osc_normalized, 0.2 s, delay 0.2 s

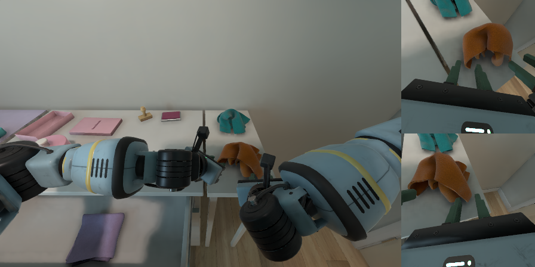R 454 -177 862, 75 -33 -57, -15 -93 34, 32. L 510 -51 859, 56 -50 -66, -67 -74 0, 33. Base. Head 0 42. Camera 220 0 1247, 74 0 -67, 0 -100 0

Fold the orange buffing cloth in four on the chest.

[0.023, -0.007, -0.020, 0.000, 0.000, 0.000, 0.43, 0.015, -0.012, -0.016, 0.000, 0.000, 0.000, 0.40, 0.000, 0.000, 0.000, 0.000, 0.000]
